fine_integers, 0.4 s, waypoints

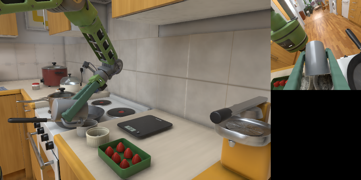R 416 311 104, -80 -17 -58, -2 97 -26, 96. Camera 227 -391 351, 60 77 -21, 79 -61 1
41566,31136,10356,-1235,-21959,2960,9570

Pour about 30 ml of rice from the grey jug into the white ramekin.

41407,31170,10112,-1304,-22429,2934,8681
